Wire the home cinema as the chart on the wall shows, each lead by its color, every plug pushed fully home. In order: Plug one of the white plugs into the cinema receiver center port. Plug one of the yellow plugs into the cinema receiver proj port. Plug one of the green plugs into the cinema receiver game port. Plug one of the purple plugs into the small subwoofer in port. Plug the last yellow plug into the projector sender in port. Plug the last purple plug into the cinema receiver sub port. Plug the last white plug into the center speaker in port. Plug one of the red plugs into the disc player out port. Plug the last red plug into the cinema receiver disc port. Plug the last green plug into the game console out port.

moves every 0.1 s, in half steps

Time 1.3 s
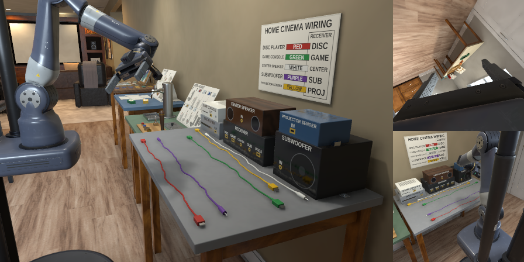C515 R444523466481548415585464461110e384449507

hold
B503498501
B511491503
R502500498 B521482505
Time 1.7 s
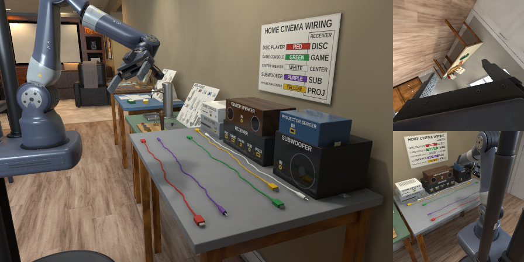C515 R447522465481548414585464461110e386449506

B531474507
B539469509
B545465511
B547462511
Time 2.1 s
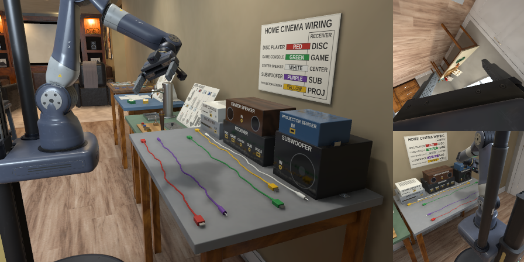C515 R466523461483548414586464463110e405449500

B548460512
B545463511
B542467510
B535473508
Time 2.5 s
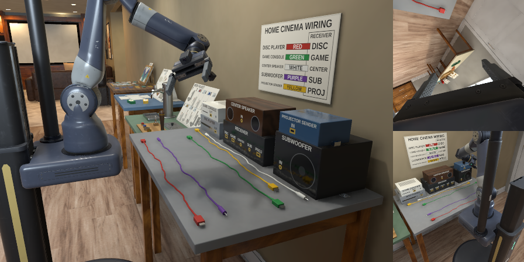C515 R491523455486548413587464466110e429449493

B525480506
R494498501 B514488504
hold
hold
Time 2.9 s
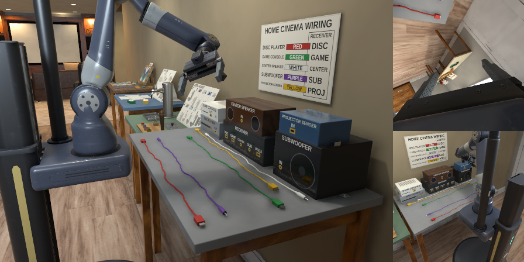C515 R500523454487548413587464467110e437449491

hold
hold
hold
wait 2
R498504500
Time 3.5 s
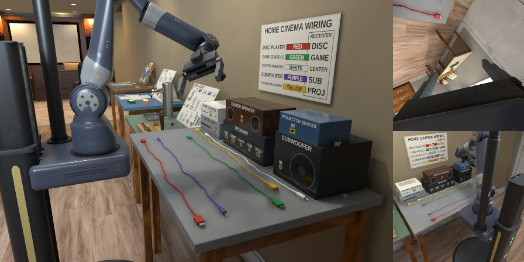C515 R500523454487548413587464467110e437449491

R500514500e500516500
R500528498e500532500
R498540498e500542500
R498548500e502542500
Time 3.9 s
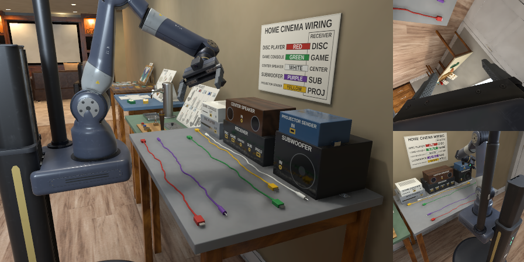C515 R500529454487548413587464467110e437455491

R500550500e506544501
R500548500e504542500
R498542498e502540500
R498538500e500540500
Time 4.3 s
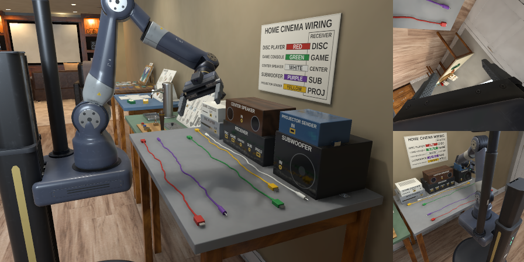C515 R500538454487548413587464467110e438464491

R500538500e498540500
R500540500e500540500
R500538498e498540500
R498538498e498540500
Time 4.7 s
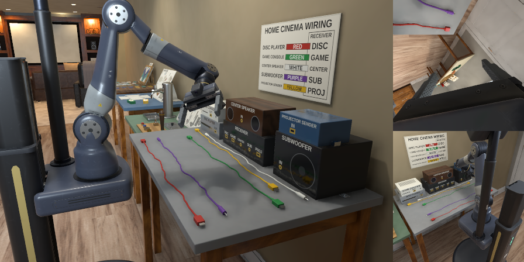C515 R500548454487548413587464467110e438473491

R498538500e498540500
R498540500e500542500
R500538500e500542500
R500540498e500542500
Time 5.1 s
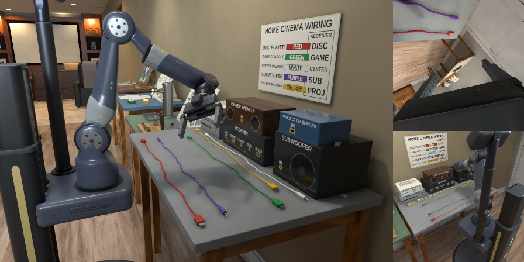C515 R500555454487548413587464467110e438482491

R500536498e498542500
R498526500e494536499
R498512500e494520499
hold
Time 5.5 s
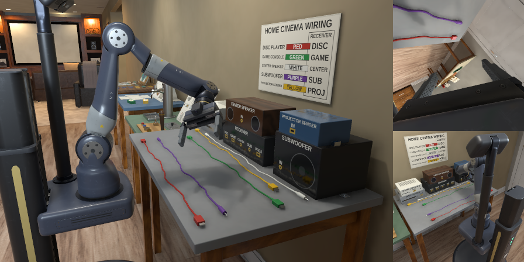C515 R500562454487548413587464467110e437489491

hold
hold
hold
R504504498504502500500
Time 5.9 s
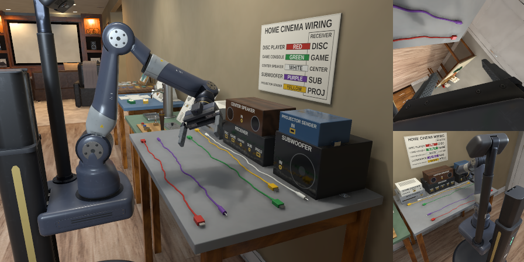C515 R500562454487548413587464467110e437489491

R510506497506502499500
R519508496512504499500
R525512495518506500500
R535518494524508499500
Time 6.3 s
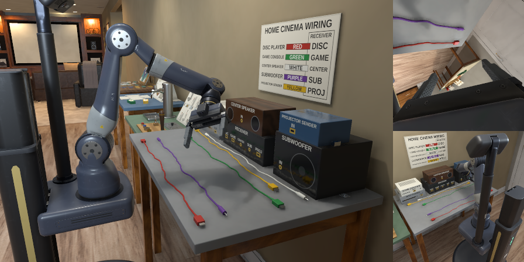C515 R505565453484557420586468460110e440490490

R543520493529510495500
R549520492531510494500
R549520492533510492500
R549516494533510492500
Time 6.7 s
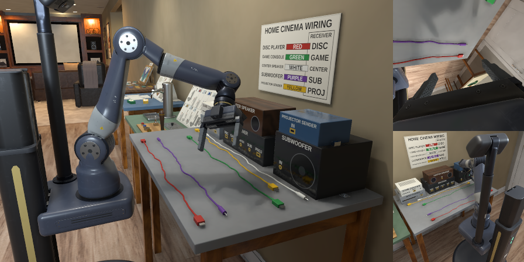C515 R514568452481573434581474448110e447492487

R551512492533510490495
R551510492532512488500
R553508492532512486486
R555508492532510484500
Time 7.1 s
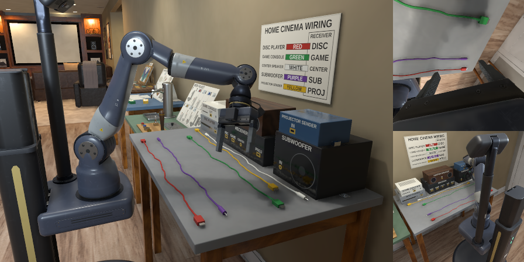C515 R527571450484590459574483435095e454496482

R554506490530510483483
R554506490528512481500
R553508492528512481474
R555512490527512479500
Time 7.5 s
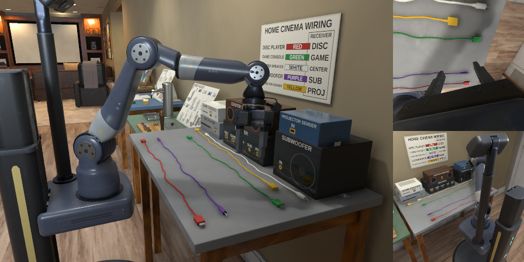C515 R539573449494598481566489425066e460500476

R555516490527512477473
R554520490525514477500
R554524488525514477473
R556528488523514475500
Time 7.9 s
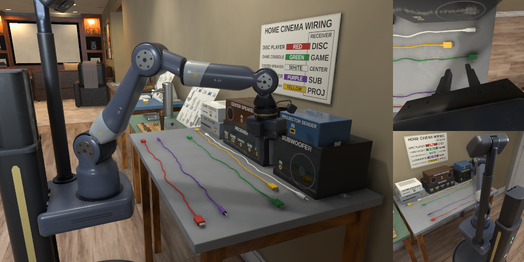C515 R551578446509600499556494417030e465504470

R554530488521514474476
R556530488521514472500
R554530486519514472489
R552528486517514474500
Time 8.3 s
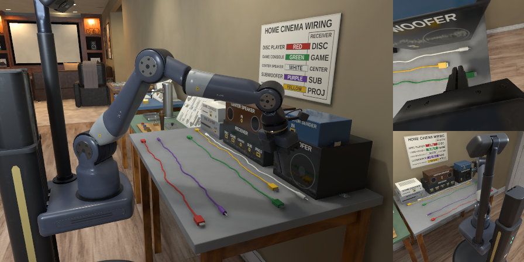C515 R564584443529595512546497411002e469508465

R548526487517514476495
R540522489515514478500
R529516491510510481500
R521512494506506487500
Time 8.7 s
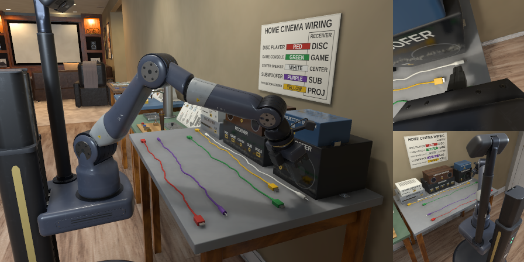C515 R571589441543589518539500408000e471512461

R513506495503504492500
R504500498502502496500
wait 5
R498498502
hold
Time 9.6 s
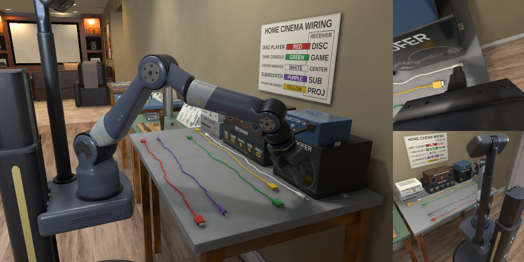C515 R573590441546587519537500407000e471512460

R498498502
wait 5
R505506507
R513514514
R521526523
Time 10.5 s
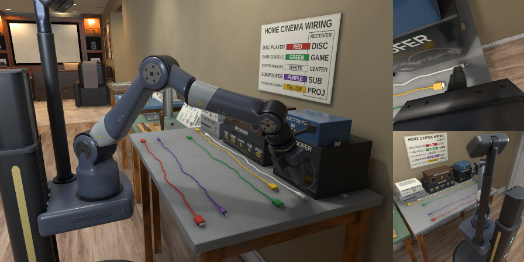C515 R575591442546587519537500407000e473513461

R527534527
R523536523
R514534514
R509526507
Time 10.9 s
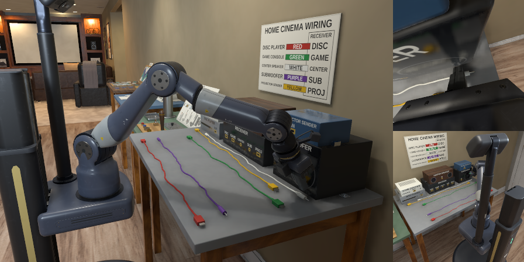C515 R580599447546587519537500407000e477518462

R504520502
R492510497
R483508494
R469500488
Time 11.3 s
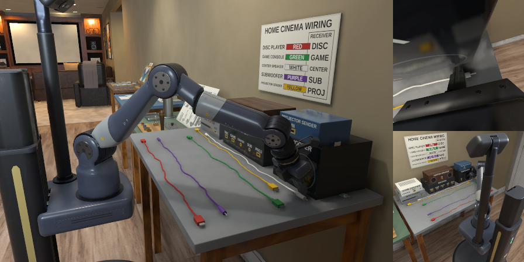C515 R579602447547587519537500407000e477518462

R459500485
R459496485
R467494488500500500510
R480484496500502500507
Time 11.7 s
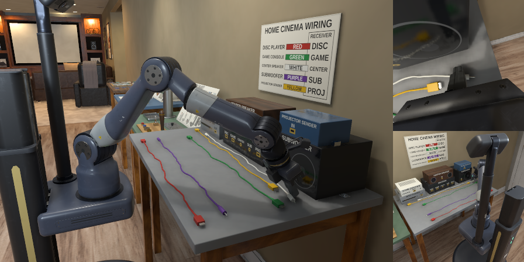C515 R571602444547587519537500407000e473514461

R492474499500506500508
R496474500500516500500
R496478500500528500503
R494486499498534500500
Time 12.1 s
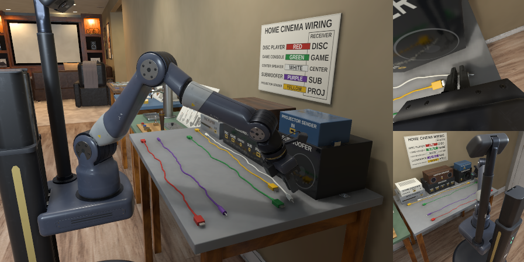C515 R570597443548586515528500404008e470510463

R492490499498536500503
R492492499500538500500
R492492499500540500500
R492494497500538500500
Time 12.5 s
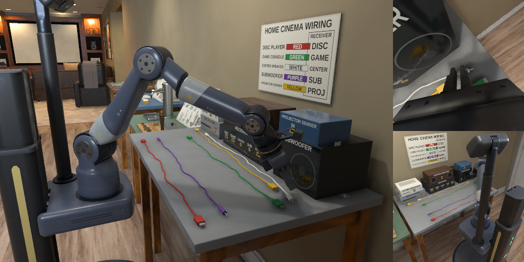C515 R569595443550587500501500400011e467506467

R492492497500538500504
R490492499500540500500
R492492499500540500500
R492492497500538500500
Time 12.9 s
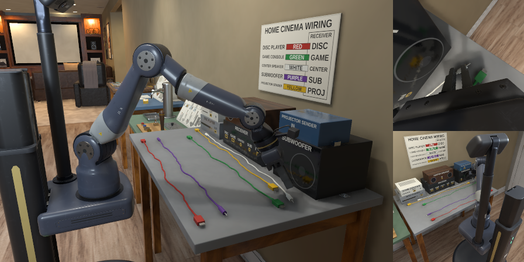C515 R567594443548587484469500405015e466505471

R492492497500538500503
R492492499500538500500
R492492499498540500500
R490494497498540500500
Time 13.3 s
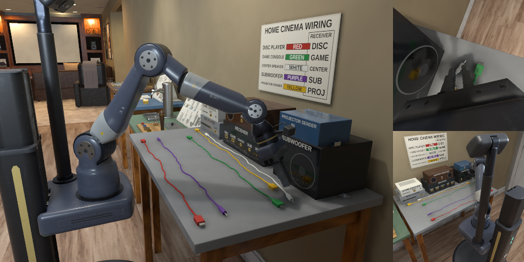C515 R566593442542587473446500416018e467505474

R492492497500540500504
R492492497500538500500
R492494499500538500500
R490494499500538500500
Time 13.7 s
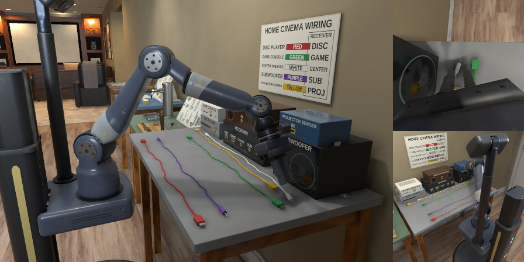C515 R564591442532586461424500435022e469506476

R492492499500536498503
R494494499500528500500
R494496497500518500500
R496498498500510500500
